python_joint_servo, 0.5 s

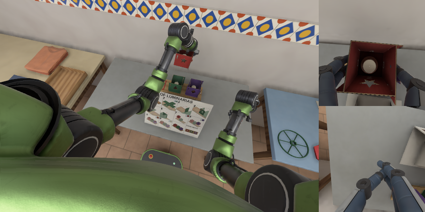R joints 12 8 107 -35 -93 -126, 508 -378 181, 0 1 -100, -26 97 1, 0, tips 0 27 138, 12 21 155, -12 23 155. L joints -14 42 82 29 -86 99, 772 26 371, 53 7 -84, 1 -100 -7, 86, tips 0 51 145, 12 -52 146, -12 -52 146. Torso joints 723. Base. Camera 96 16 908, 43 12 -90, 27 -96 0
right.servo_j([0.217, 0.139, 1.861, -0.602, -1.622, -2.202])
right.gripper.move(0.000)
right.move_thumb(0.000, 0.027, 0.138)
right.move_index(0.012, 0.021, 0.155)
right.move_middle(-0.012, 0.023, 0.155)
left.servo_j([-0.238, 0.728, 1.423, 0.498, -1.498, 1.723])
left.gripper.move(0.086)
left.move_thumb(0.000, 0.051, 0.145)
left.move_index(0.012, -0.052, 0.146)
left.move_middle(-0.012, -0.052, 0.146)
torso.move(0.723)
base.move(0.000, 0.000, 0.000)

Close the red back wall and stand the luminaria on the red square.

right.move_thumb(0.000, 0.034, 0.133)
right.move_index(0.012, 0.017, 0.153)
right.move_middle(-0.012, 0.017, 0.154)
left.servo_j([-0.165, 0.619, 1.504, 0.515, -1.454, 1.705])
left.gripper.move(0.071)
left.move_thumb(0.000, 0.038, 0.145)
left.move_index(0.012, -0.043, 0.147)
left.move_middle(-0.012, -0.041, 0.147)
